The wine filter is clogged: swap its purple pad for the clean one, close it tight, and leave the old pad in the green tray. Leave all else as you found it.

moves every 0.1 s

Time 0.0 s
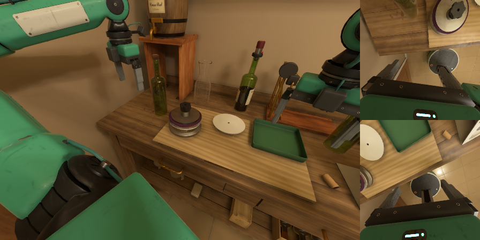C538 R574559312500600499573499432110e627518236 L456552365499600500573500431110e380517318 E543538

R500499498 L500499498
R500498498 L500498498
R500496499e500497501 L500495498e501496502
R500492499e500493501 L500491499e501492502
R500488498e500489501 L500488499e501488502
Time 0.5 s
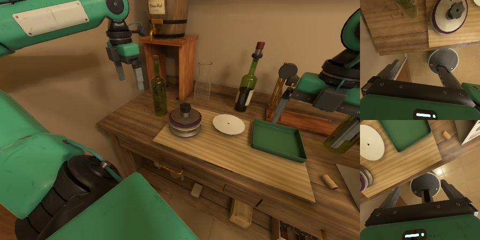C538 R574559312500600499573499432110e627518236 L456552365499600500573500431110e380516318 E543538

R500485498e500486501 L500485498e501486501
R500481498e500483501 L500481498e501482501
R500478499e499480501 L500477498e501479501
R500475499e499478501 L500474498e502477501
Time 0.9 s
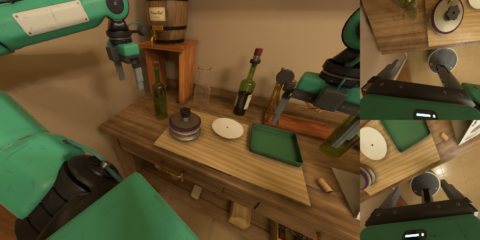C538 R574558312500600499573499432110e627518236 L456551365499600500573500431110e380516318 E543538

R500473498e499478501 L500473498e502477501
R500476498e500479501 L500476499e501478502
R500476498e500478501 L500476498e501478502
R500477498e500478501 L500477498e501478502
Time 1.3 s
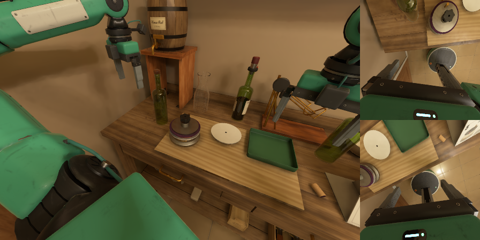C538 R574557312500600499573499432110e626517236 L456550365499600500573500431110e380516318 E543538

R500477498e500479501 L500477498e501478501
R500478498e500480501 L500477498e501478501
R500479499e500480501 L500478498e501479501
R500478499e499480501 L500478498e501479502
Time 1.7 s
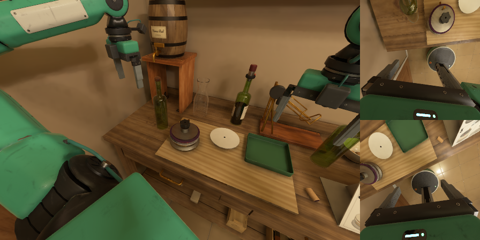C538 R574557312500600499573499432110e626517236 L456550365499600500573500431110e380516317 E543538

R500479498e500480501 L500479499e501480502
R500479498e500480501 L500479499e501479502
R500480498e500480501 L500479498e500479502
R500477498e500479501 L500477498e501478501
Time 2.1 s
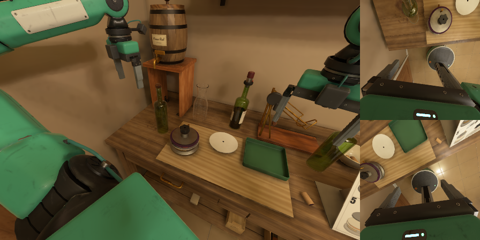C538 R574557312500600499573499432110e626517236 L456550365499600500573500431110e380516317 E543538

R500477498e500479501 L500477498e501479501
R500478498e500480501 L500478498e501479501
R500479498e500480501 L500479498e501480502
R500479498e500480501 L500479498e501479502
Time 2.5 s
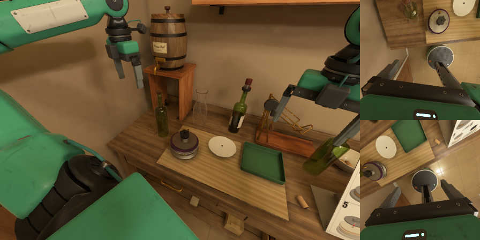C538 R574557312500600499573499432110e626517236 L456550365499600500573500431110e380516317 E543538

R500477498e500479501 L500477498e501478502
R500478498e500479502 L500477498e501478501
R500479498e500480502 L500478498e501479501
R500480498e500481501 L500479498e501480502
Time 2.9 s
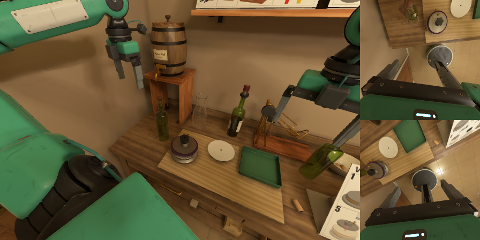C538 R574557312500600499573499432110e626517236 L456550365499600500573500431110e380516317 E543538

R500478499e499480501 L500477498e501479502
R500478499e499480501 L500478498e501479502
R500479498e500480501 L500479498e501480501
R500479498e500481501 L500479498e501480502
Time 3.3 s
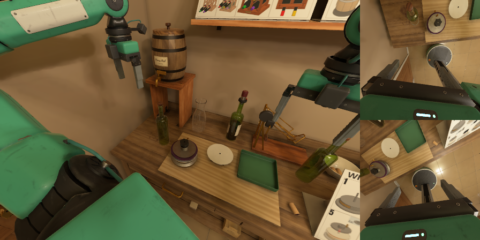C538 R574557312500600499573499432110e626517235 L456550365499600500573500431110e380516317 E543538

R500478498e500480501 L500478498e501479502
R500478498e500480501 L500478498e501479502
R500479498e500480501 L500479498e501479501
R500479498e500480501 L500478498e501479501
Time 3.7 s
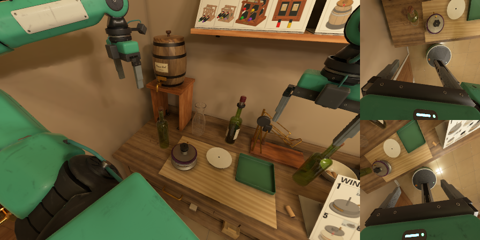C538 R574557312500600499573499432110e626517235 L456550365499600500573500431110e380516317 E543538

R500478498e500480501 L500478498e501479501
R500479498e500480501 L500479498e501480502
R500479498e500481501 L500479498e501480502
R500479498e500481501 L500479498e501480502
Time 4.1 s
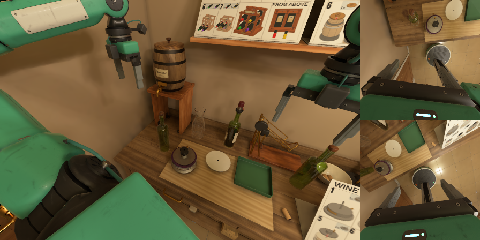C538 R574557312500600499573499432110e626517235 L456550365499600500573500431110e380516317 E543538

R500479498e500481501 L500479497e501480501
R500481498e500482501 L500481497e500481502
R500485498e501483501 L499484498e500482502
R500489498e501486501 L499488498e500485502
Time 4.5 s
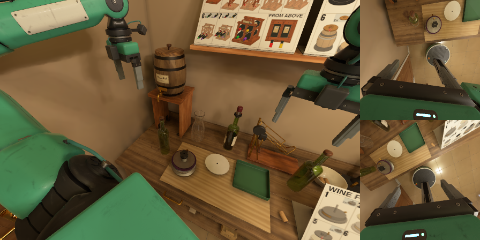C538 R574558312500600499573499432110e627518235 L456551365499600500573500431110e380516317 E543538

R500492498e501492501 L500491498e500490502
hold
hold
hold
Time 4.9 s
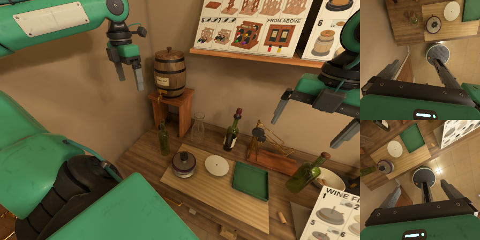C538 R574559312500600499573499432110e627518236 L456552365499600500573500431110e380517317 E543538

hold
hold
B501500502
B503498512
B506495527
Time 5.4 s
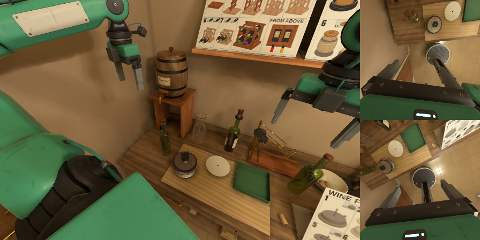C538 R574559312500600499573499432110e627518234 L456552365499600500573500431110e380517319 E543538

B510492542
R501499498 B514489554
B517488565
B519487572
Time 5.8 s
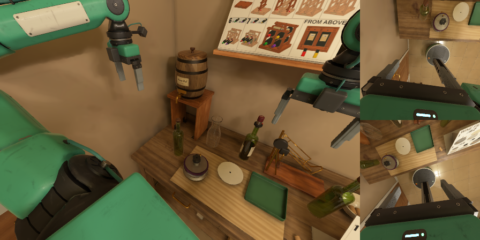C538 R575559312500600499573499432110e626518232 L456552365499600500573500431110e381516321 E543538

B520487574
B519486572
B517488567
B515489559
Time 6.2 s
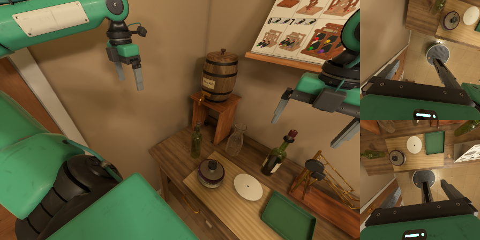C538 R574559311500600499573499432110e626518232 L456552365499600500573500431110e380517319 E543538

B512492547
B508494532
B503497515
hold
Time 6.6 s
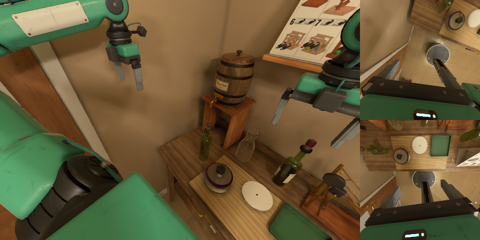C538 R574559311500600499573499432110e627518235 L456552365499600499573500431110e379517317 E543538

hold
hold
hold
hold
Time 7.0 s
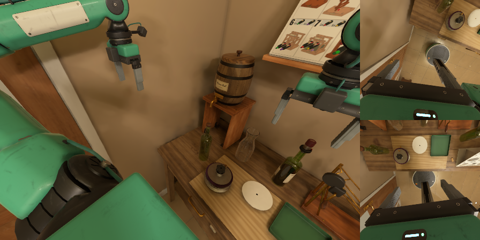C538 R574559312500600499573499432110e627518236 L456552365499600500573500431110e380517317 E543538

E495503
E474513
E442528
E409545
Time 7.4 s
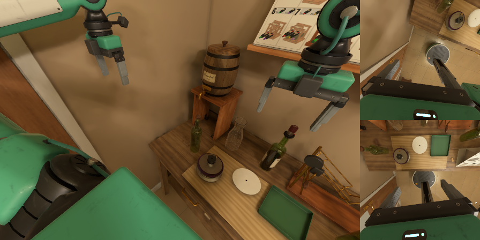C542 R563558321500600499581499442110e625517252 L439551359499600499581500441110e369515301 E536542

E386556
E381559
E394552
E425537
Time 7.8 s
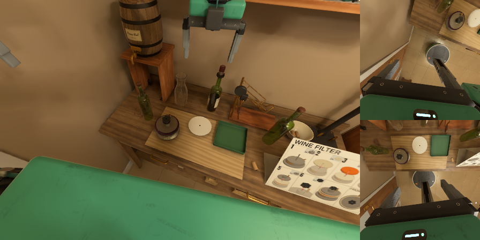C555 R514553342501600499599499485110e601512309 L386546320500600499599500484110e351511237 E509555

hold
hold
hold
hold
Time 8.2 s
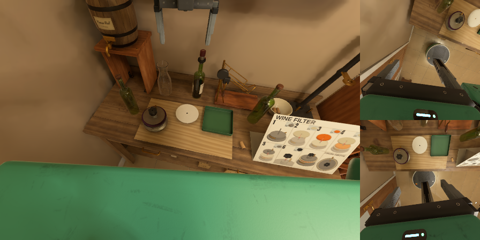C558 R503552344501600500600499495110e593511320 L378545309500600499600500494110e351510223 E503558

hold
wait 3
L501501499500502499500
L499505500500504498500
L497510502501507498500
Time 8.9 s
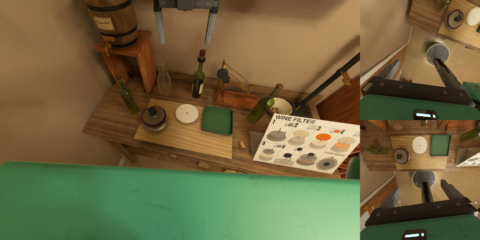C558 R503552344501600500600499495110e592511320 L378547309502600499600498490110e350511223 E503558

L497514504501511497500e492515505
L497518505501514495500e491518506
L497523507502517494500
L499527510503520494500
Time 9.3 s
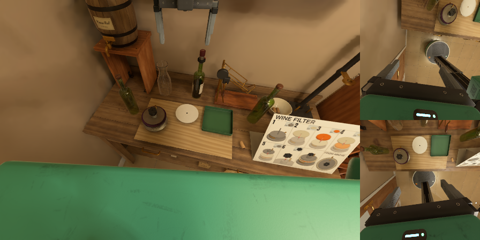C558 R503552344501600500600499495110e593511320 L376556313509600500595491469110e346519225 E503558

L501531513503523494500
L505534515504526494500e488535519
L509537518505530493500e488540523
L514539520506533493500e490541528
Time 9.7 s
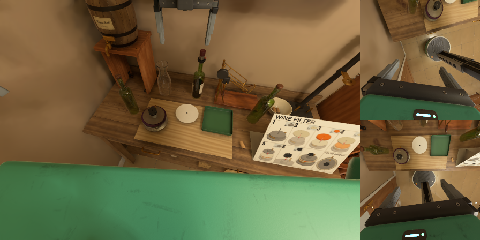C558 R503552344501600500600499495110e593511320 L378571320520598500573485434110e342533231 E503558

L519541522506535494500e492540532
L526541524508538494500e495539537
L532541526509541494500e498538540
L538539527510543495500e501537544
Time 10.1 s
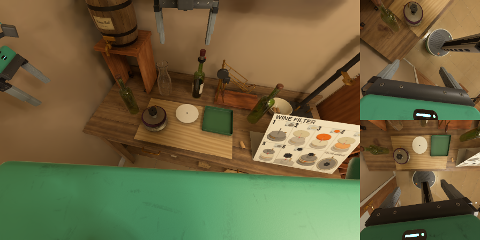C558 R503552344501600500600499495110e593511319 L389588331528596497524490404110e339549245 E503558

Re498500501 L543537527511544496500e505533547
L548535526512545496500e509528550
L552531525513547497500e512522551
L554529523513548498500e516518553
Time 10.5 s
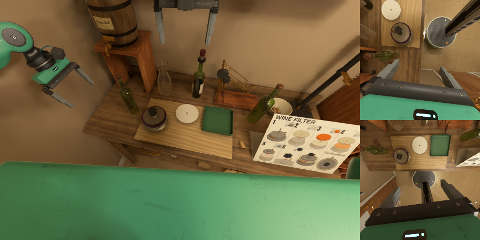C558 R503552344501600500600499495110e593511319 L409603342530595493459506409110e343561265 E503558

L554524520513548500500e519512553
L554522517513547501500e522507552
L552519515512546501500e524502550
L549516513512545502500e526497548
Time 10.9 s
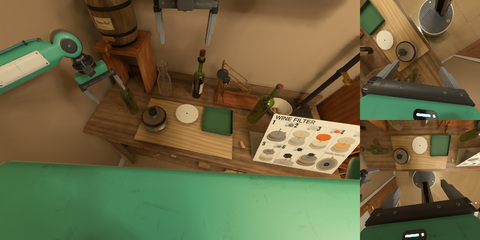C558 R503552343501600500600499495110e593511319 L430612350524597490411518458110e351564286 E503558

L545514510511544503500e526494544
L541512508510542504500e526491540
L536510507509539504500e528490537
L532508506508536505500e527489533
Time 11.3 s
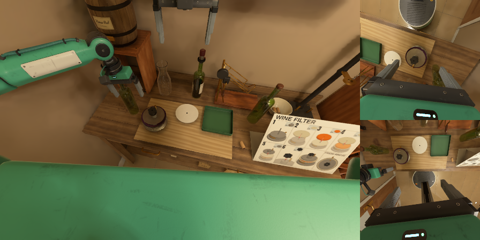C558 R503552343501600500600499495110e592511319 L446618354513599493403514518110e362560303 E503558

L527507504508532505500e525487528
L523506503507528505500e523488524
L519504503505525504500e520488520
L514503502504521504500e517490516
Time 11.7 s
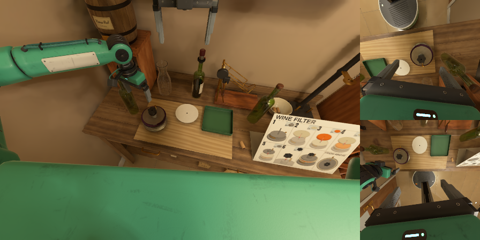C558 R503552343501600499600499495110e592511319 L454620356504600497417505555110e371555313 E503558

L510502502503516504500e513493512
L508501500502511503500e510496509
L505500500501506502500e507497506
L502500499e503499503
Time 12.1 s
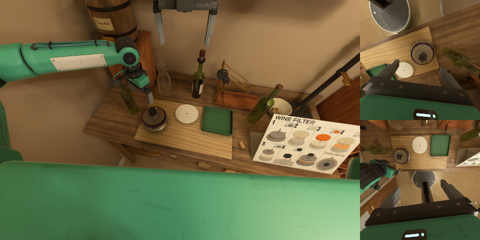C558 R503553343501600500600499495110e592511319 L457622356500600500426500567110e375553316 E503558

L501500499500501500500e503500502
hold
hold
hold
hold
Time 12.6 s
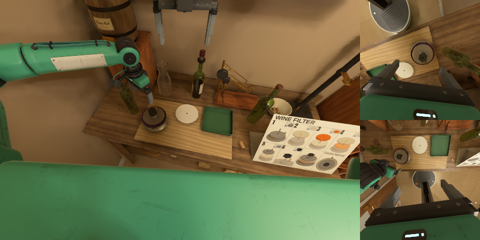C558 R503553343501600500600499495110e592511319 L457622357500600500426500567110e375553316 E503558

L501498498
L502497497
hold
hold
hold
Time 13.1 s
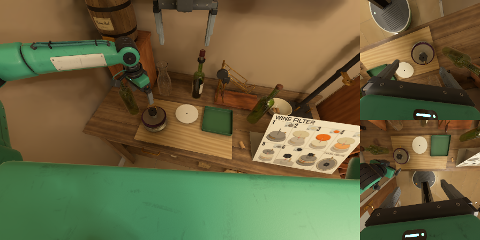C558 R503553343501600500600499495110e592511319 L457621356500600500426500567110e375553316 E503558

R512511496 L501512502501500500460
R524524493 L502525507501500500460
R534534492 L504536511500500500460
R539538492 L505541513500500501480
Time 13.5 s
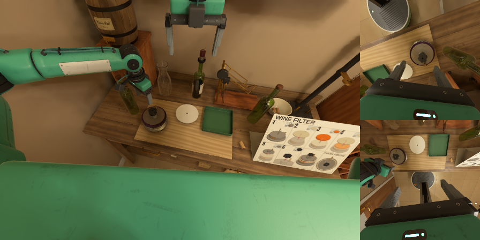C558 R511561342501600500600499495110e601516318 L458630359500600500426500567068e377557318 E503558

R540541491 L504545513e515520510
R539541490 L503545513e515521509
R538540490 L503544513e515522508
R538540490 L502542512e515522507
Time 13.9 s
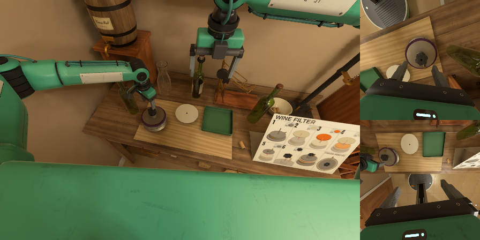C558 R527578338500600500600500495110e616527313 L459649365499600500426500567066e382565321 E503558

R538540490e535523482 L502535508e513518506
R539541491e533523480 L501525504501499500500
R539540491e533524478 L501513501
R537539491e531523477
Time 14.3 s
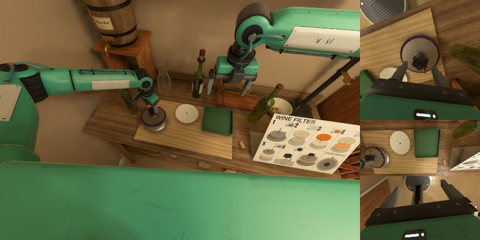C558 R543595335500600499600500495110e631536304 L459660368499600500425500567066e386571323 E503558

R531532492
R523524493
R511513496
hold
